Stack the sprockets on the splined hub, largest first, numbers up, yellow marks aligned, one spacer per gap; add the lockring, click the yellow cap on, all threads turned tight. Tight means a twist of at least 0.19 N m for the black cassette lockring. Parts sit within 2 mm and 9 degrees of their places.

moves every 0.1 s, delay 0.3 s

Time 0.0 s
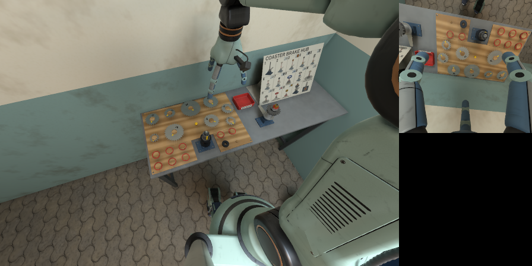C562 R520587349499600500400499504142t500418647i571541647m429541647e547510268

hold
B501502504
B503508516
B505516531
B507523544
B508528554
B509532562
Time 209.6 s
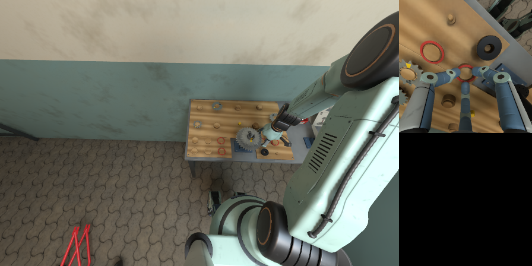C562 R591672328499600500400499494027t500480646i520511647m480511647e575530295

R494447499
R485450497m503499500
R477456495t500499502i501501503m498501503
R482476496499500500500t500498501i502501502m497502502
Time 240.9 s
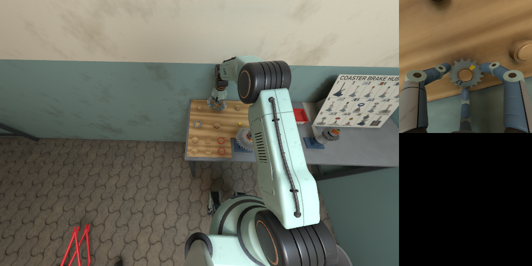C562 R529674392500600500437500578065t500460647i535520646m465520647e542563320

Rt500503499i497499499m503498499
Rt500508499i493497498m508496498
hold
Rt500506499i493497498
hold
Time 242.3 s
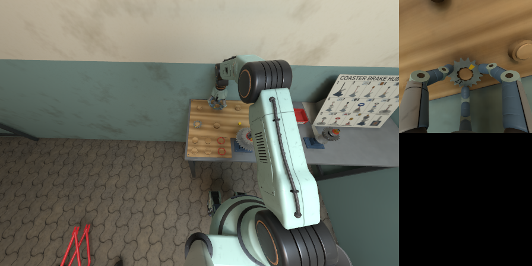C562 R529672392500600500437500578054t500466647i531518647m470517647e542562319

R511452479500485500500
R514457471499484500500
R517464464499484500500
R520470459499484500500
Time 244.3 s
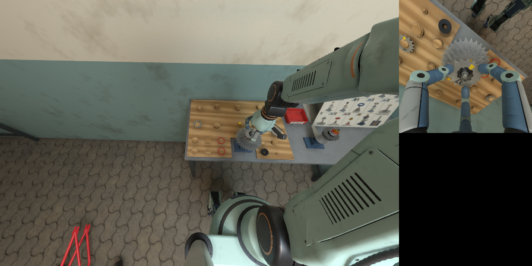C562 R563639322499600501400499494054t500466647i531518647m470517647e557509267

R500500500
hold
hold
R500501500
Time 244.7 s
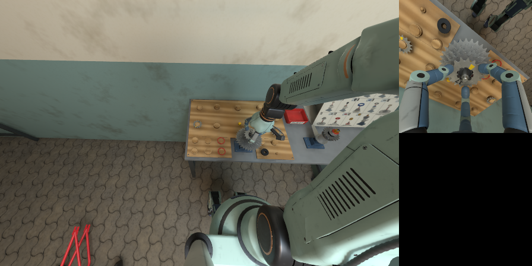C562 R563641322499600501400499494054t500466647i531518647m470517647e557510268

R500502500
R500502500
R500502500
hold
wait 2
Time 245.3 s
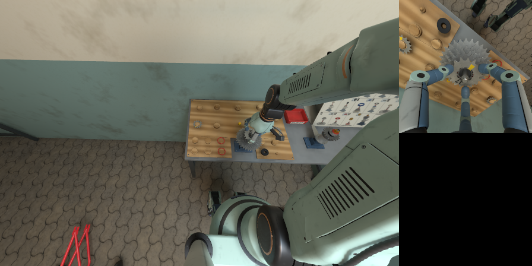C562 R563642322499600501400499494054t500466647i531518647m470517647e557510269

R500502500
R500504500
R500505501
R500504501
R500503500t500506498m509495497
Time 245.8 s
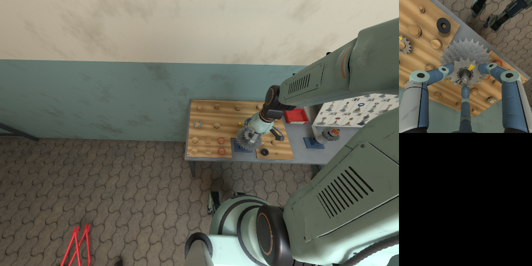C562 R563643322499600501400499494054t500466647i531518647m470517647e557511269

R500502500t500502499i495498499m504497498
Rt500497499i500501499m499500499
Rt500495500i503502500m496502500
Rt500494500m495503500
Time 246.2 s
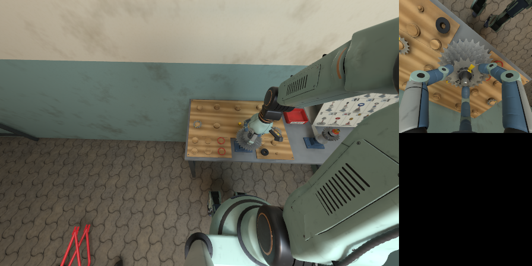C562 R563644322499600501400499494054t500466647i532518647m470518647e558511271

Rt500496500m496503500
Rt500499500m498501500
hold
hold
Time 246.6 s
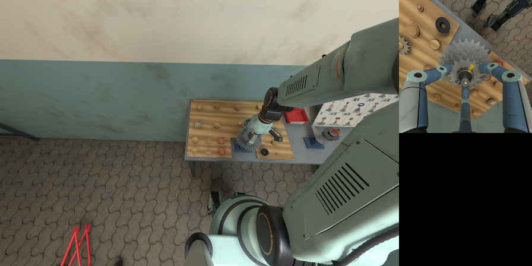C562 R563645322499600501400499494060t500461646i533519646m467519647e558511271

hold
R500495500
R499489500t500505500i495497500m505497500
R498482499t500511500i490494500m510494500
R494478498t500511500i490494500m510494500
R479481495t500502500i497498499m503498499
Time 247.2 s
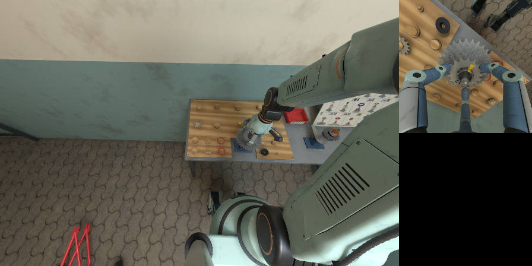C562 R563644322499600501400499494063t500460646i534520647m465520647e558511270

R462489491t500505499i492496498m508496498
R454500488t500501500i498499500m502499500
R453509488t500505499i494497499m506497499
R456519489t500501501i501500501m500500501
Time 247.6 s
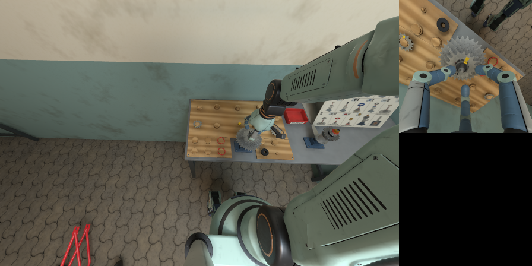C562 R559636321499600501400499494043t500471646i525514647m474515646e556508263

R461526490499499501500t500502499i497498499m503499499
R466534491t500498501i501501501m498501501
R473541492t500500501i501501501
R483545495m498501501
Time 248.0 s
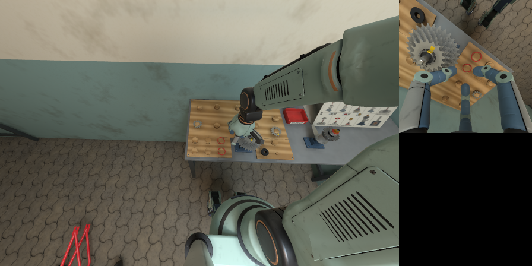C562 R540639316500600501400500494035t500473646i521512646m478512646e551508263

R492547498t500501500
R499539499
R502528500
R503518500i501500500
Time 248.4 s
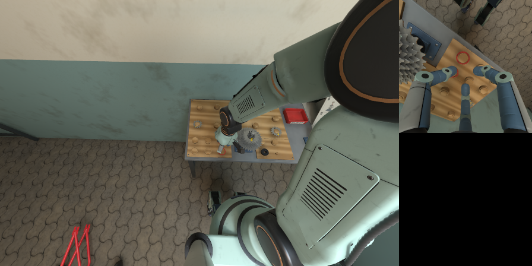C562 R528655313500600500400500493037t500473647i522513647m477513646e544515277

R504511501
R503505501
hold
hold
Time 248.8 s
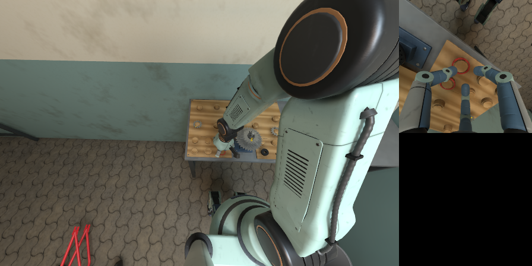C562 R529669313500600500400500493037t500473647i523513647m477513646e540523289

R504503499
R508506499
R507507500
R502508500
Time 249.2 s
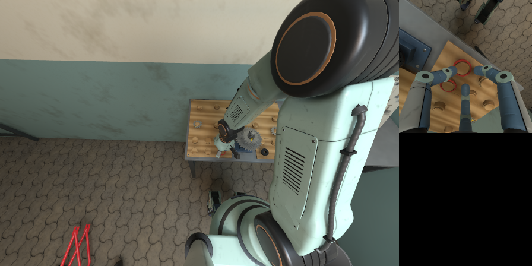C562 R529670313499600500400499493038t500473647i523513647m477513646e541524290

R500508500
R500506500
R500503500
R500501500
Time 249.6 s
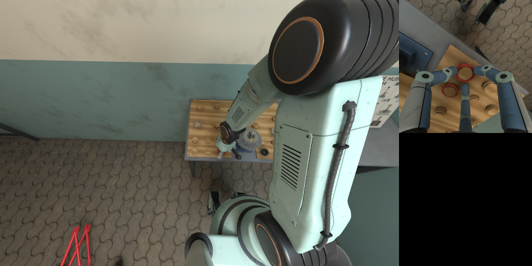C562 R531674313500600500400500494038t500473647i523513647m477513646e541526293

hold
Rt500504500i496498500m504498500
Rt500503499i495497498m504498499
Rt500503500i497498500m503498500
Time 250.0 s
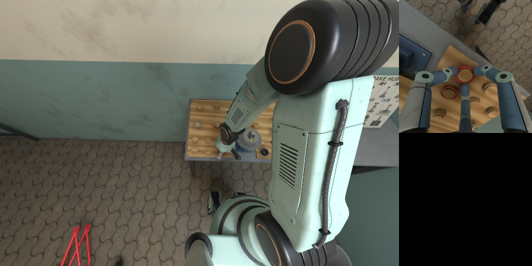C562 R532675313500600500400500493038t500473647i523513647m477513646e541527294

Rt500502499i497498498m503498498
Rt500505499i493496498m506496498
Rm507496497
Rt500504499m506497498
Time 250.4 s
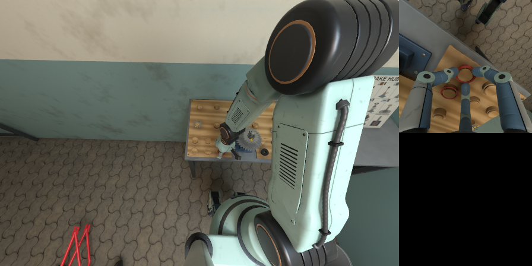C562 R532675313500600500400500493031t500476646i520511646m479512646e541527294

hold
hold
R500500501
R499499501
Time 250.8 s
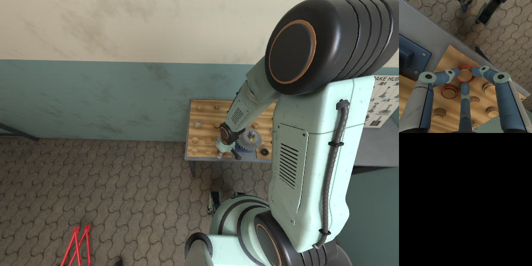C562 R531675313500600500400500493028t500479646i519511646m480511646e541527294

R499498500
R499495500
R496489499
R493482498
R493469497
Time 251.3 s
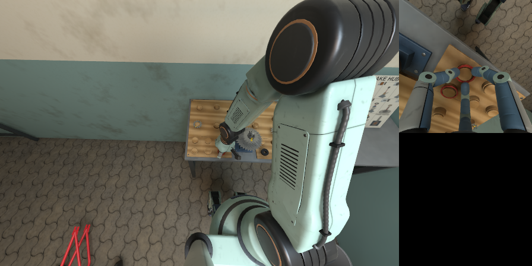C562 R531674313500600500400500493028t500479646i519510646m480511646e541527294

R495457498
R500452499499500500500
R505451501
R515454505
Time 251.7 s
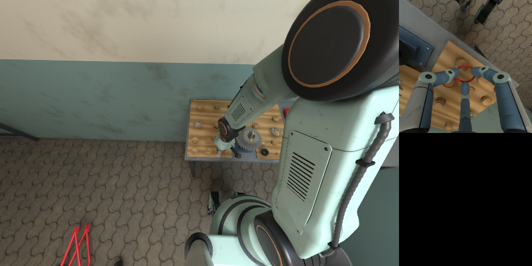C563 R529663312500600500400500493028t500479646i519510646m480511646e542521286

R526458508499500500500
R535466511
R541474513
R545485514499500499500
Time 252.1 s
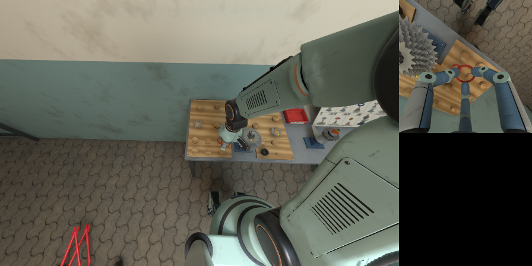C562 R533643313499600500400499493028t500479646i519510646m480511646e548510267

R548494514
R545506513499500499500
R538515511
R523519507
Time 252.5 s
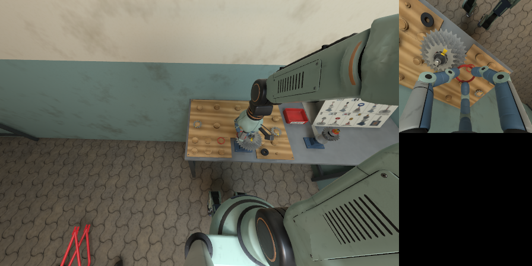C562 R550633319498600499400498493028t500479646i519510646m480511646e554507259

R508518503
R501513501
R500508500
hold
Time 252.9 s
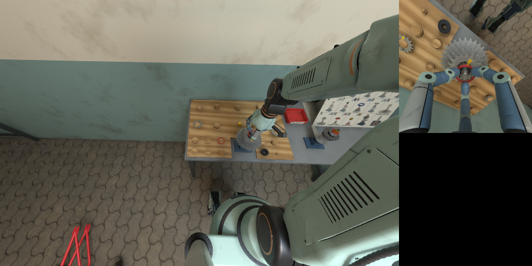C563 R563639322499600498400498493028t500479646i519510646m480511646e557509266

hold
hold
R500501500
R500502500
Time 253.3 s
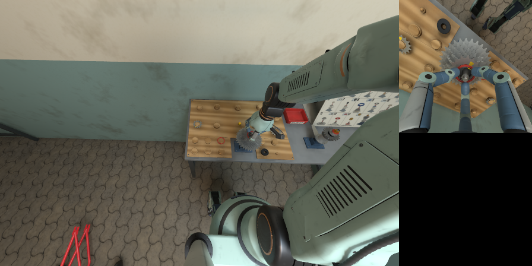C562 R563642323499600498400499493028t500479646i519510646m480511646e557511270

R500502500
R500502500
hold
hold
hold
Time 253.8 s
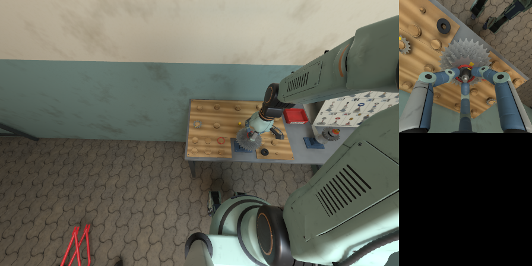C562 R563642323499600498400499493028t500479646i519510646m480511646e557511270

R500501500
hold
Rt500500499i497499498m503499499
Rt500495500i502502499m498502500
Rt500492501i506504500m495504501
Ri507505501m494504501
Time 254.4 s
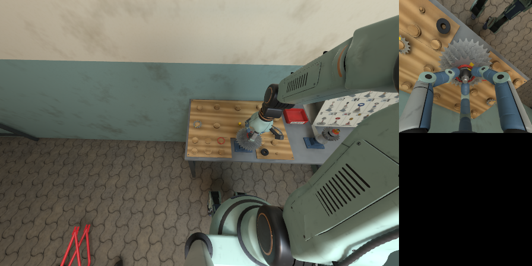C562 R563643323499600498400499493028t500479646i519510646m480511646e558511271

hold
hold
hold
hold
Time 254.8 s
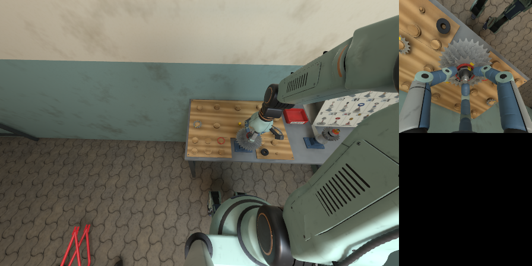C562 R563643323499600498400499493038t500472646i523513646m477513646e557511271

hold
R500495500t500492500i506504500m493504500
R500489500
R504483501
R511481504
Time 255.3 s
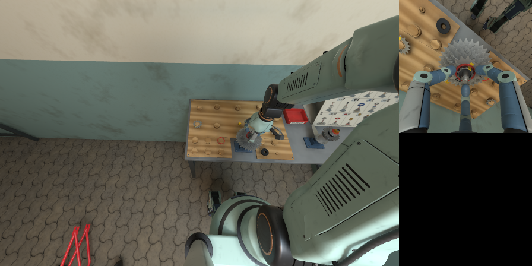C562 R563643322499600498400499493043t500471647i526515647m474515647e558511270

R526486511500498500500i501500500
R539493517500495500500
R546500519500494500500
R547504519500494499500
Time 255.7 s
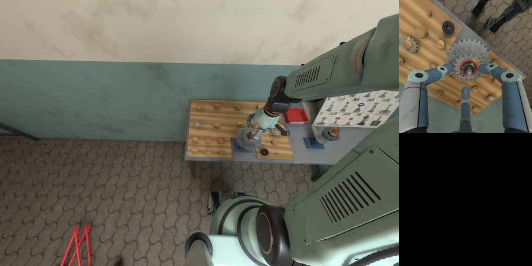C562 R567635324499600499400499493058t500463647i532519647m468519647e558509266

R547507519500494499500
R546511518500494499500
R545516518501495499500
R543521518501495500500
